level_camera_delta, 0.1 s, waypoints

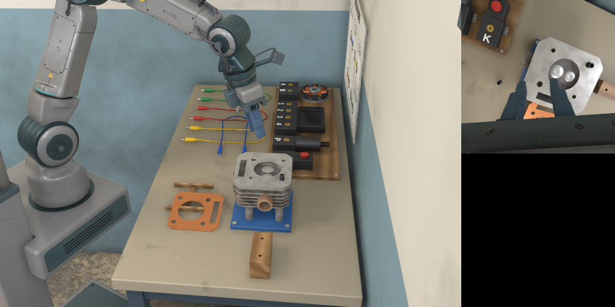R 39 586 1037, 24 97 -1, 33 -9 -94, 31. Base. Camera 1619, -2 53 85, 100 3 0

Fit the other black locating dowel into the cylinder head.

R460564574509484498501 B500500500
